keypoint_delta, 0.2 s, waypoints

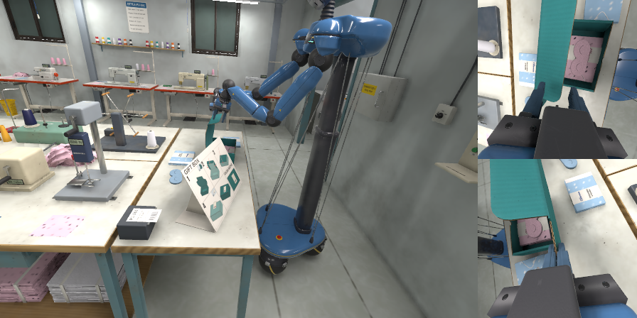R -154 473 1622, -6 79 -61, -100 0 10, 6. L -101 392 1365, -25 94 22, 96 27 -7, 48. Base. Camera 1487, 3 44 90, 100 -7 0

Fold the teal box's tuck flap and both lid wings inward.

R500500500495499500507499499 L452508439573495525491499532 B500500500
